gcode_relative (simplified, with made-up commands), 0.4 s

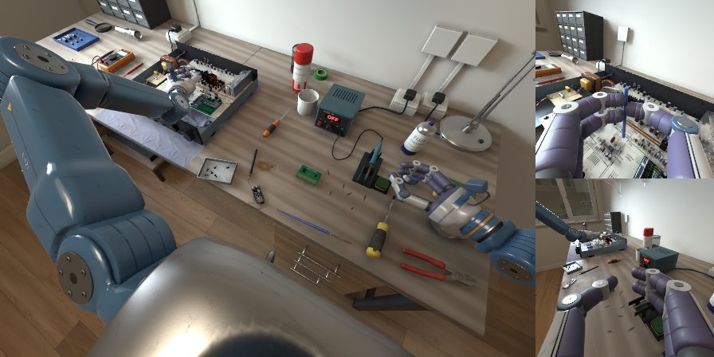R 519 -82 179, 41 90 -17, 91 -42 0, 19, tips 0 -18 145, 12 17 147, -12 18 147. L 616 677 119, 80 58 -17, 60 -80 8, 0, tips 0 9 130, 12 -7 131, -12 -7 131. Camera 135 36 607, 44 27 -86, 52 -86 -1

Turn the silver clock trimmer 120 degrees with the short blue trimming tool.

T1 G91 G1 X0.0 Y0.0 Z0.0 A0.0 B0.0 C0.0 S18.9
T2 G91 G1 X-2.2 Y1.1 Z-7.9 A2.9 B1.7 C-0.7 S0.0
T2 M100 (thumb) 0.0 1.0 1.1
T2 M100 (middle) 0.0 0.0 -1.1
